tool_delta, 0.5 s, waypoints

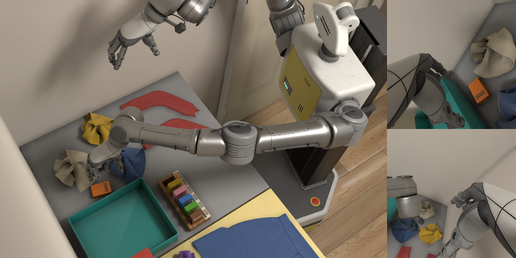R -104 1021 857, 0 100 0, -94 0 -34, 104, tips 9 -10 133, 25 112 135, 7 113 135, -11 113 131. L -209 1373 663, 11 96 -27, 94 -2 33, 56, tips 11 -1 134, 16 -100 135, 6 -47 80, -11 -43 71. Base. Camera 1504, 5 85 52, 100 -6 0

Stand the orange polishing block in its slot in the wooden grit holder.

R500500500500500500500 L525471557502504502501t500500500i500499500m500500500r500500500 B500500500
